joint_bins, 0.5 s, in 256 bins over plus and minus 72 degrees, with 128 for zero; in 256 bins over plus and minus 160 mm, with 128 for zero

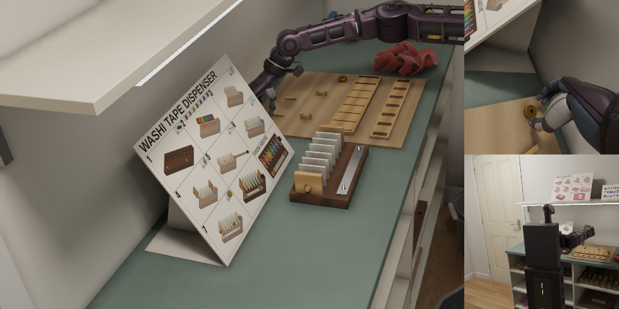R joints 91 24 -103 42 111 -47 -18, 697 -149 44, 0 0 -100, 86 52 0, 34, tips 12 16 104, 20 62 105, 6 62 106, -9 33 55, -18 33 50. Torso joints 561. Base. Camera 306 1163 785, 30 -79 -53, -95 -27 -14

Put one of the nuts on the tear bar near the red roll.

124 127 129 126 127 131 126 107 128 128 128 128 128 128 128 128 128 128 128 128 128 128 128 128 128 128 128
